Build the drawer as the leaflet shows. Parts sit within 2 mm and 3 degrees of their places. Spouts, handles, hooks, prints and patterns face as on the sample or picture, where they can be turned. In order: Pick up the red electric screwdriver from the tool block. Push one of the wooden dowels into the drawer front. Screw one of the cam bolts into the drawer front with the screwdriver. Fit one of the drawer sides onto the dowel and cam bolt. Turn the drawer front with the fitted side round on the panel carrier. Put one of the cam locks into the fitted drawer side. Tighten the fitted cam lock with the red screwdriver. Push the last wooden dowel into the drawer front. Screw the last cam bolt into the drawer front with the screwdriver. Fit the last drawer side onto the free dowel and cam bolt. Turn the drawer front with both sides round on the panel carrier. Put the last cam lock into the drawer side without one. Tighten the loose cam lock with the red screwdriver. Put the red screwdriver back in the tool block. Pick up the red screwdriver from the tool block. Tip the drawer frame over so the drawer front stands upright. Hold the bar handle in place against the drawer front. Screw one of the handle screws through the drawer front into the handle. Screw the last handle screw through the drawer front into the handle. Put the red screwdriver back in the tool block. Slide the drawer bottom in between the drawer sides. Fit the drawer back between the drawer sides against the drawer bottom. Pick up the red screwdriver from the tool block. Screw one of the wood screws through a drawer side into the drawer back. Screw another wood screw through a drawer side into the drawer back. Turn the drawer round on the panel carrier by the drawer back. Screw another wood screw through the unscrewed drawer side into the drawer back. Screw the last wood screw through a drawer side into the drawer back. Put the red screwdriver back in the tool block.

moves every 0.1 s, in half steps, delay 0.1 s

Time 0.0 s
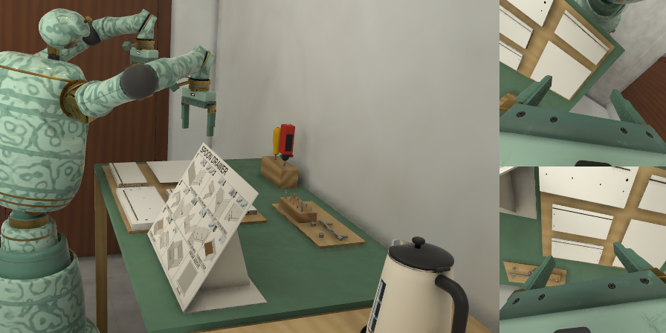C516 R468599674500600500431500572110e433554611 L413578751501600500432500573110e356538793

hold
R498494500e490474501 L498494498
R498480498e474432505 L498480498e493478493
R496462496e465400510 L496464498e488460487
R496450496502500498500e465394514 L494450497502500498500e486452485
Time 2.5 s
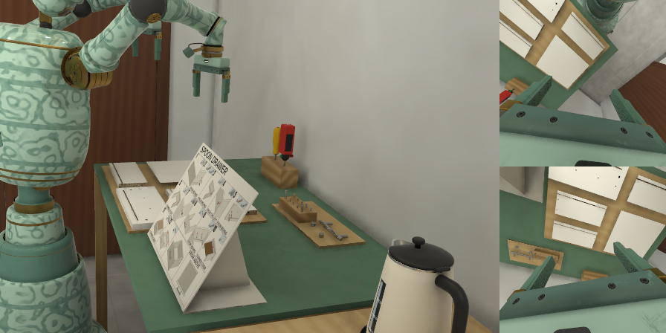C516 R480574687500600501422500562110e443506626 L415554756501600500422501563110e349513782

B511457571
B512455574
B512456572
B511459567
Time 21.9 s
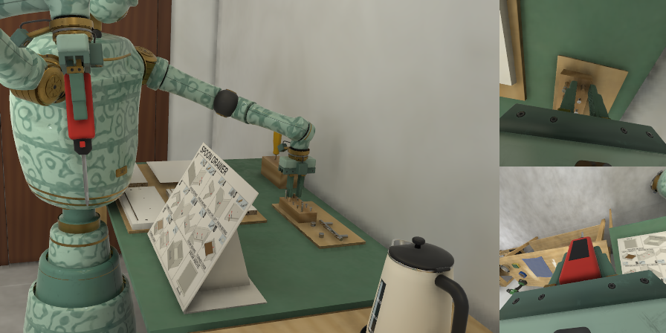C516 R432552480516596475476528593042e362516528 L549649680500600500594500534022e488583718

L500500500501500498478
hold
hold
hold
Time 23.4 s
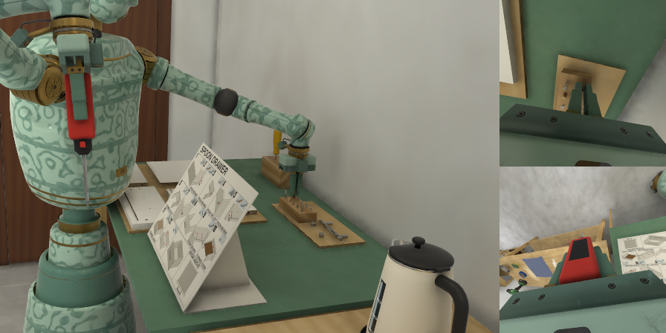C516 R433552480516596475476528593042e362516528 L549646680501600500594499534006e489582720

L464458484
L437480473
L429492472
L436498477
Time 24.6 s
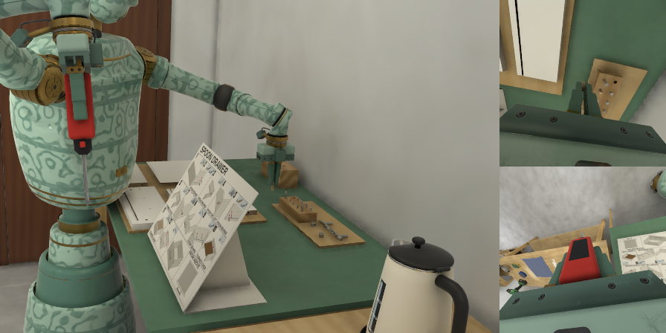C516 R432551480516596475476528593042e362516528 L530637672500600500594499534006e487581730

R497460503e499444514 L499460502e496454499
R497448503e501436513 L499450502e493448495
R497454501e503444510 L497456501e493454495
R502462501e502454507 L500466500e494460493
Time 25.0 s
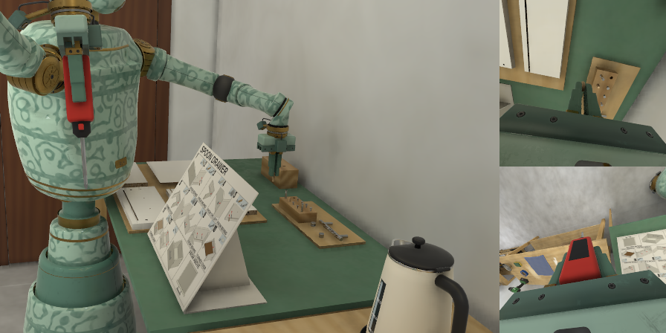C516 R432543480516595475477528593042e363507530 L530629672501600500594499533006e486573730

R503480499e501474503 L500484500e496478494
Re502490501
hold
hold
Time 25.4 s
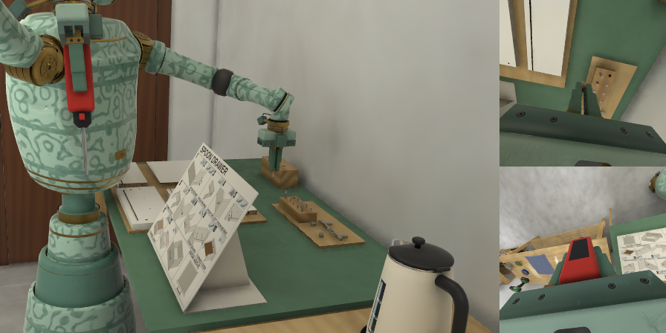C516 R432540480516596475476528593042e363500531 L530626672500600500594500533006e485567728

hold
hold
E492500
E471502
E440505
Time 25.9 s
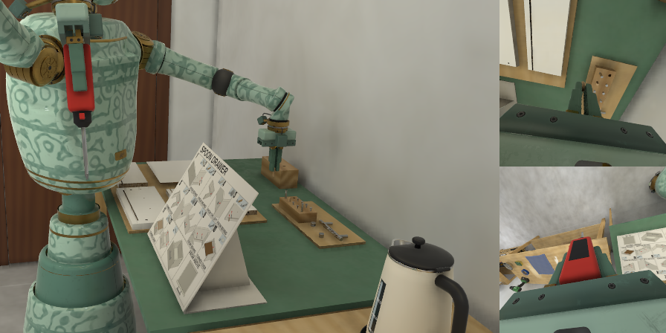C516 R432540480516596475476528593042e363500531 L530626672500600500594500533006e485568729

E406508
E378510
E358511
E350512
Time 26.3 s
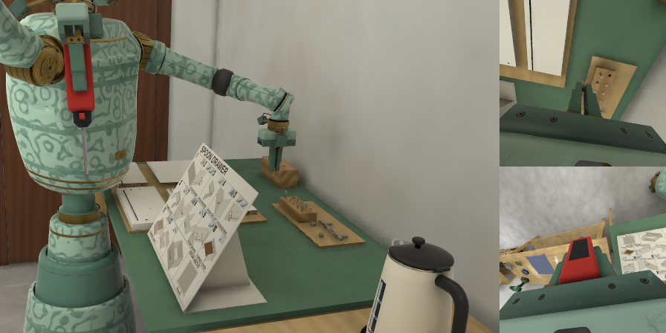C516 R432540480516596475476528593042e363500531 L530626672500600500594500534006e485568729

E353512
E368511
E393509
E425506
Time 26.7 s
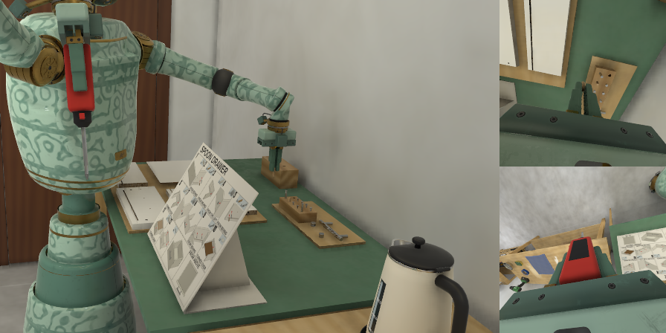C516 R432540480516596475476528593042e363500531 L530626672500600500594500534006e485568729

hold
hold
hold
hold
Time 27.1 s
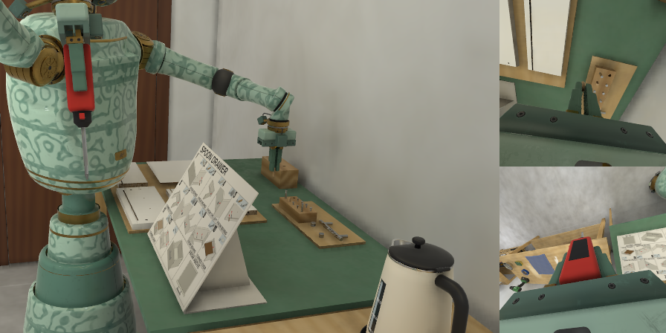C516 R432540480516596475477528593042e363500531 L530626672500600500594500534006e485568729

hold
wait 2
L480504493500502500500
L459512483500504500500
L440518474500508500500
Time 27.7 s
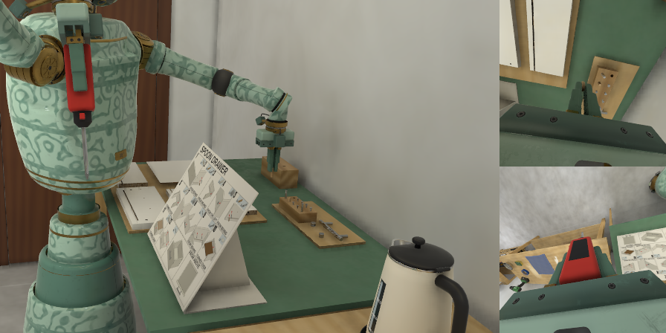C516 R433540480516596475476528593042e363500531 L527626671501600500595499533006e485568729

L425520467500510500500
L411522462500510500500
L402522460500510503500
L398518462500512503500
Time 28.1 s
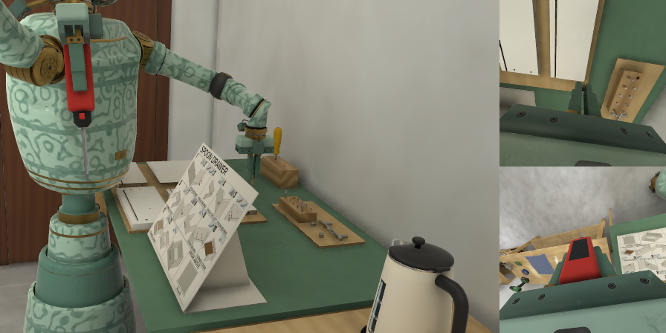C516 R432540480516596475476528593042e363500531 L508632662501600501597499525006e483572730

L397516463499512502500
L395516465500514500500
L395512465500514500500
L395510465499512502500
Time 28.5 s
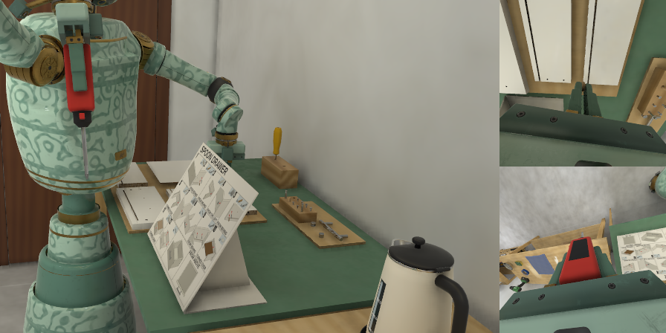C516 R432540480516596475476528593042e363500531 L488635655501600500599499517006e482575728

L395508465500512503500
L397508463502514501500
L398506462500516500500e494526439
L399508458499516502500
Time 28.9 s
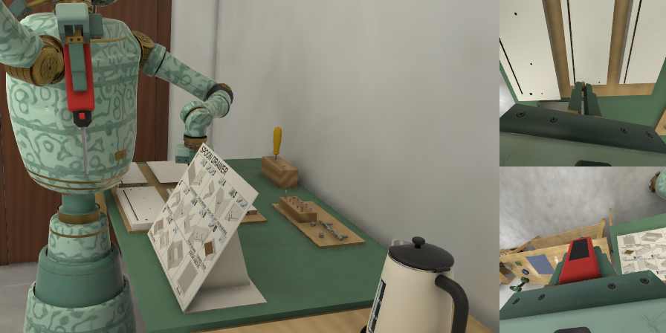C516 R432540480516596475477528593042e363500531 L466637647501600501600499507006e482579719

L402510452499516502500
L408514444500518500500
L419516438500518500500
L439520436499518502500e467528421
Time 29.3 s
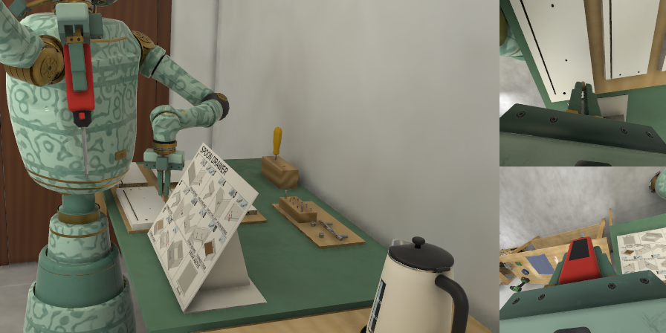C516 R432540480516596475477528593042e363500531 L446640636500600501600500494006e480584702

L459522438499516502500e464528437
L476520448499512502500
L487514463498508499500
L496508480498504499500
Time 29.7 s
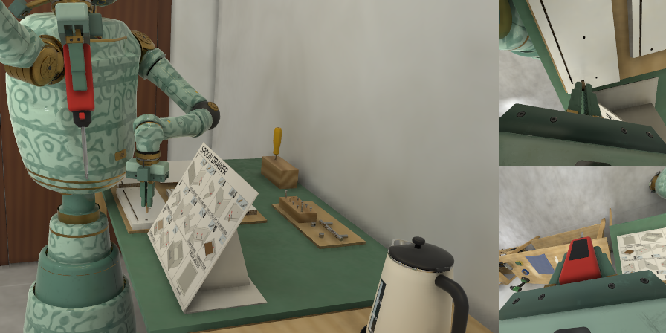C516 R432540480516596475477528593042e363500531 L438644624500600501599500484006e473589687

hold
hold
hold
hold
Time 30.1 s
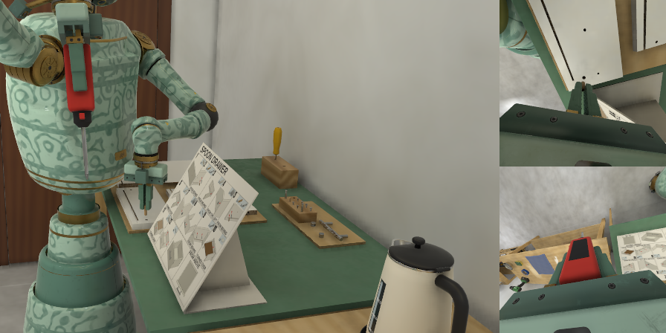C516 R432540480516596475476528593042e363500531 L437645622500600500598500483006e472590685

L502512507499500502500
L504524511
L505524510
L502516504
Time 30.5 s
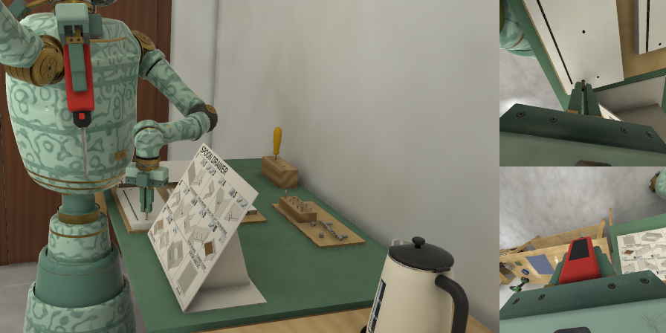C516 R432540480516596475476528593042e363500531 L438648623499600500598501483006e471591687

L500508500
hold
hold
hold
L499504502
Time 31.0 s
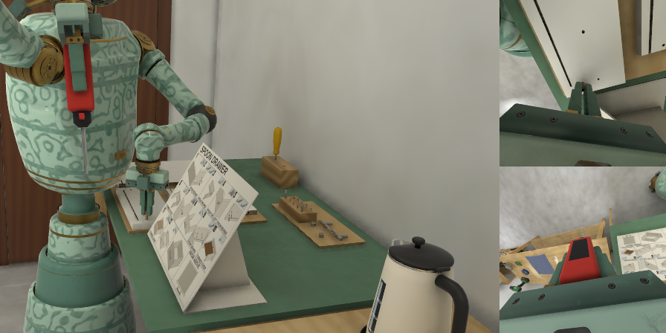C516 R432540480516596475477528593042e363500531 L438650623499600500598500483006e471592688

L499508502
L499510502
L499512502
hold
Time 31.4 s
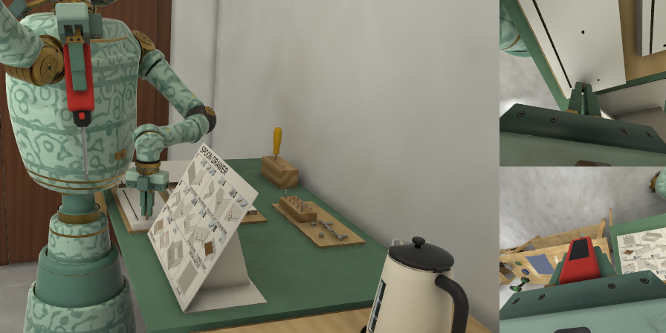C516 R432540480516596475476528593042e363500531 L438651624500600500598500483006e470593688

L500508500500500500510
hold
hold
hold
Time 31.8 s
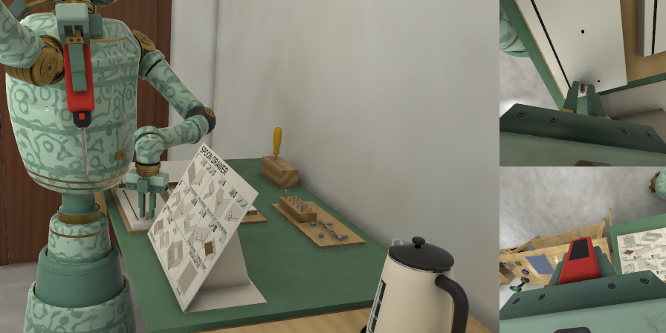C516 R432540480516596475476528593042e363500531 L438652624500600500598500483016e470594688

L499498502
hold
L500496500
L500488500
L499478502
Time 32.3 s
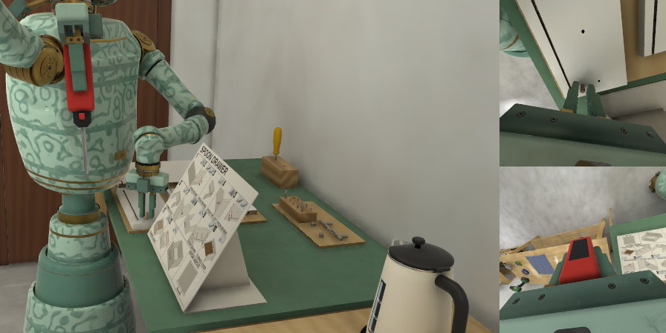C516 R432540480516596475477528593042e363500531 L438651623500600500598500483016e470594688

L499478502
L499484502
hold
L500496500
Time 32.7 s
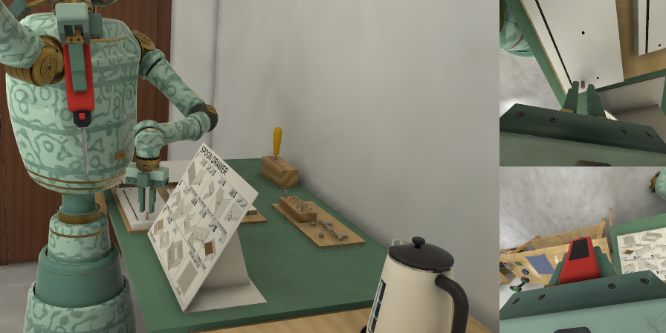C516 R432540480516596475477528593042e363500531 L438648624500600500598500483016e471591688

hold
L500498500500500500484
L499500502
hold
hold
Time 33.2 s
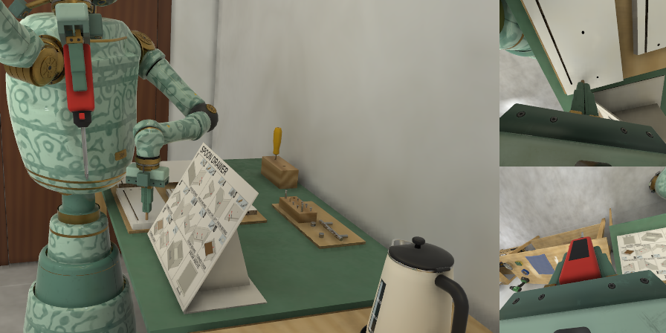C516 R432540480516596475477528593042e363500531 L438647623500600500598500483000e472591687

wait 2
L500502503
L499506502
L500508500
L500508500
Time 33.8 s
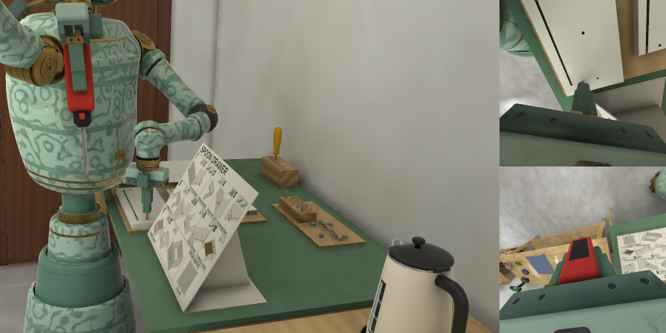C516 R432540480516596475476528593042e363500531 L438648624500600500598500483000e471591688

L500514500
L500518500
L500518500
L500520500
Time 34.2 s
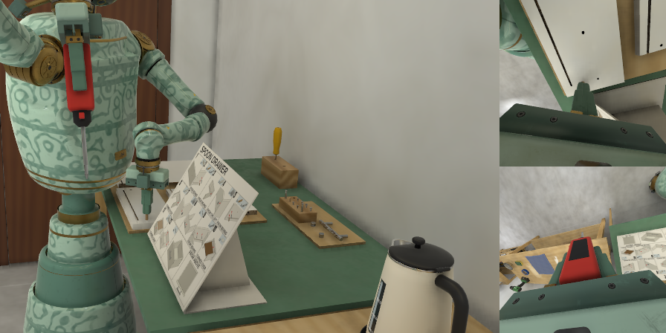C516 R432540480516595475476528593042e363500531 L438649624500600500598500483000e471592688

L500522500
L499524502
L499526502
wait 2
L502500501
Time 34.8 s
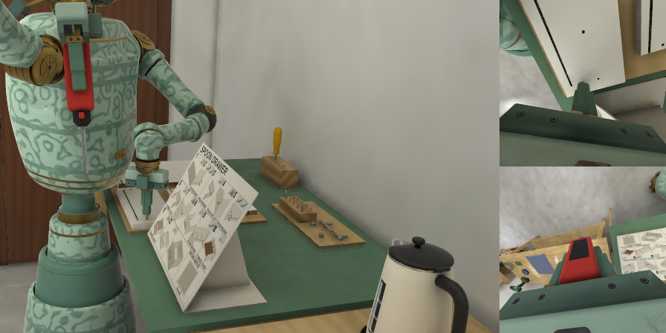C516 R432540480516595475477528593042e363500531 L438649623500600499598500482000e471592688

hold
hold
hold
hold
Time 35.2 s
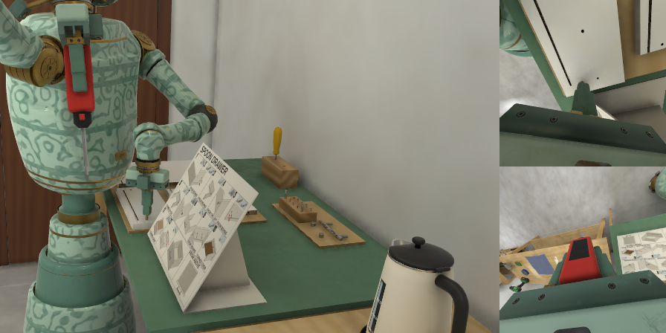C516 R433540479516596475477528593042e363500531 L438649623500600500598500483000e471592688

hold
L499480507
L501460514500498500500
L502454531500496500500
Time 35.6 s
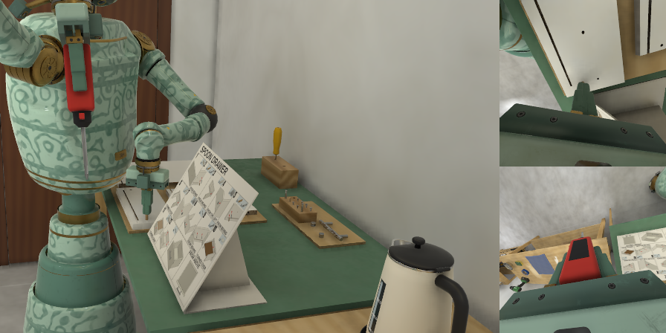C516 R432540480516596475476528593042e363500531 L438646624500600500598500483000e473590688

L505458546500494500500
L505470549
L503480539500496500500
L503490521
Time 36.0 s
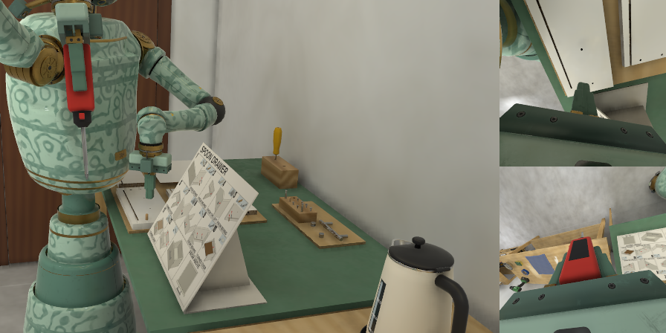C516 R432540480516596475476528593042e363500531 L439639633500600499599500486000e478585695

hold
L499500502
hold
B500500501
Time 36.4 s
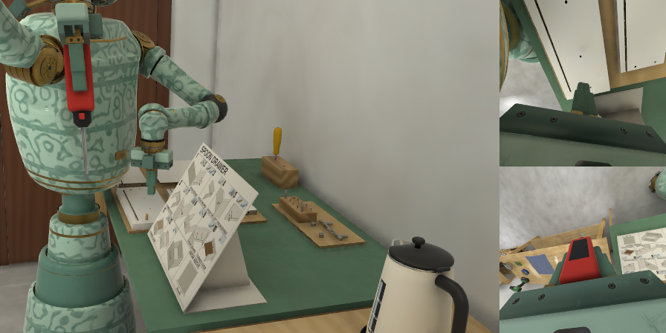C516 R432540480516596475477528593042e363500531 L439638635500600499599500487000e479584695

B499501507
B498502519
B497503533
B495505546
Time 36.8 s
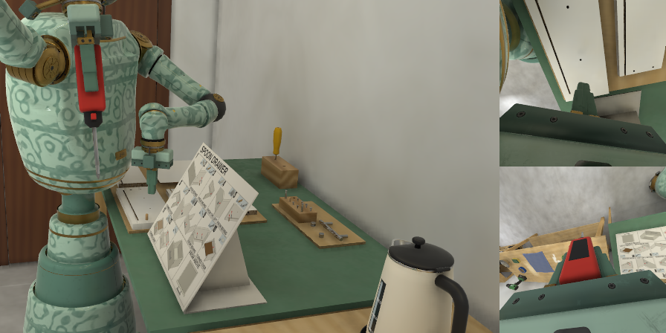C516 R438540482517596476473528592042e366500531 L440638637500600499600500491000e477584698

B494506558
B493506566
B492507571
B492507575
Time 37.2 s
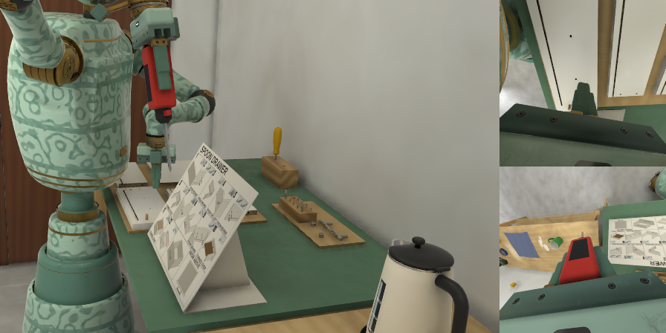C516 R471540502521596480455528585042e391500535 L440638654500600499599500511000e464584722

L498498501 B492507576
B492507572
B492507568
B494506559
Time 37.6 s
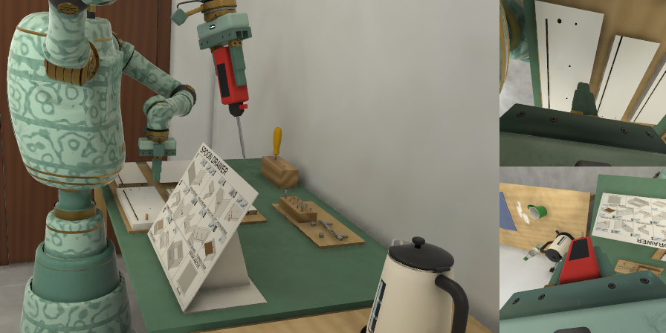C516 R500540529525596485437528573042e415500544 L437638671500600499595500532000e445584743

B495505550
B496504538
B497502526
B499501512
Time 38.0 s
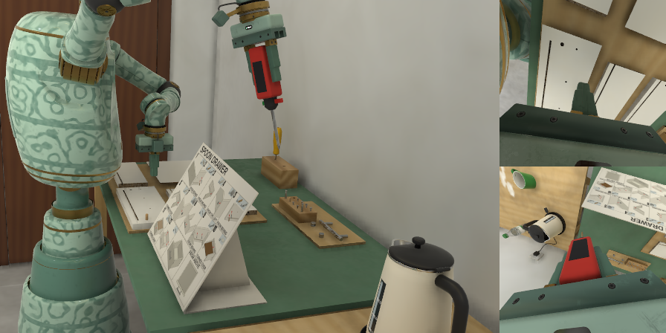C516 R514540547527596488429528565042e428500551 L434638680500600499590500544000e433584752

B500501508
B502502516
B503504531
B504506545
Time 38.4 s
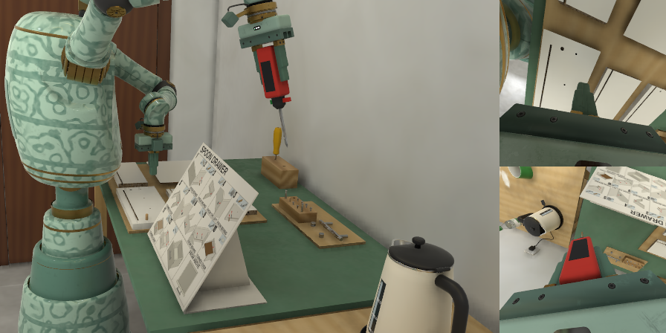C516 R520540555528596490426528561042e434500555 L433638683500600499588500548000e429584756

R499496506 B505508557
B506508565
B506509570
B506510574
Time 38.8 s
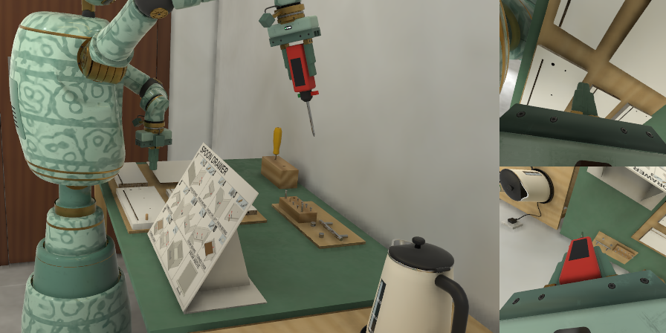C516 R539540588529596495416528546042e455500573 L431638699500600499577500564000e413584769

B506510575
B506509572
B506509568
B505508560
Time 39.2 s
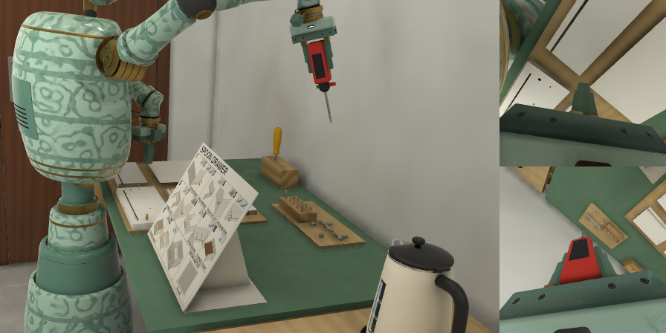C516 R552540627529596500409528529042e470500591 L424638714501600499563500577000e396584778

B504507550
B503505538
B502503525
B501501511
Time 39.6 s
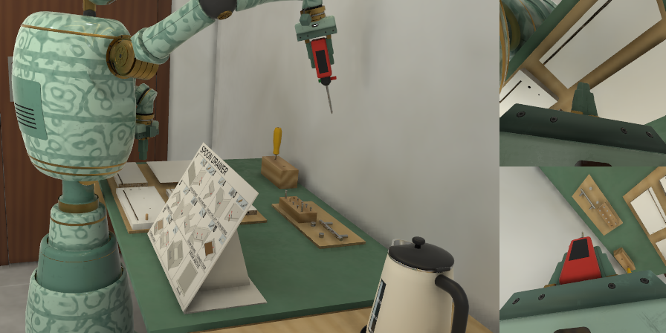C516 R557540656529596505405528515042e482500613 L418638724501600499552500586000e378584784

hold
hold
hold
hold
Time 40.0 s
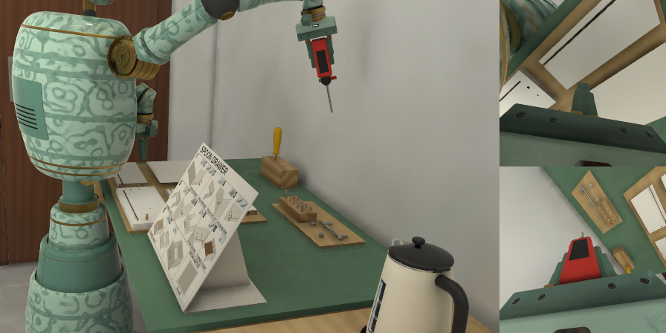C516 R557540656529596505405528515042e483500613 L418638724501600500551500586000e377584784

R493514508499496502500
R488534513499492504500
R483554520498488508500
R479566527497484510500
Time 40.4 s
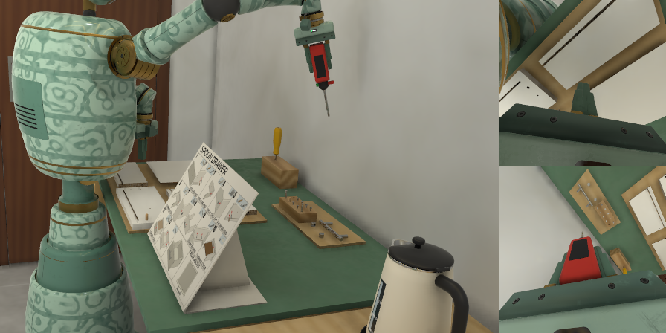C516 R555547659526596505404525510042e484503612 L418638724501600500551500586000e377584784

R475578532494480511500
R473584533494480511500
R473588533496480511500
R472590535496478513500
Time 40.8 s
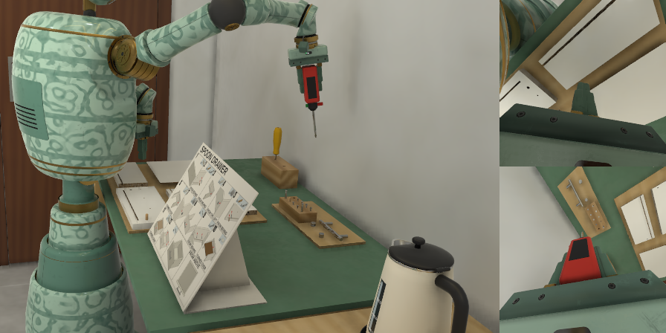C516 R551563665519598504402519497042e487506613 L418638724501600500551500586000e377584784

R472588535496478513500
R472586535496480511500
R473586533496480511500
R473582531494480511500
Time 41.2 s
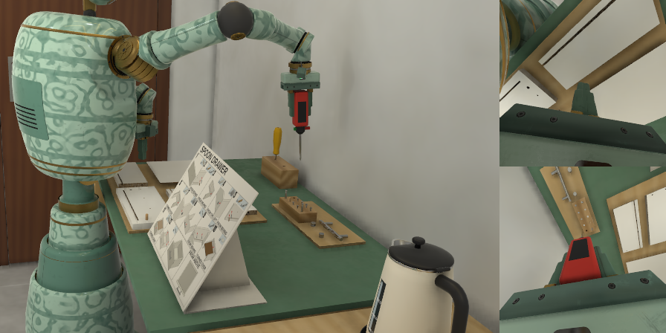C516 R545585674507600503403508479042e494513620 L418638724501600500551500586000e377584784

R478572529495482509500
R481560526498486508500
R486544519498488506500
R490528512499492504500
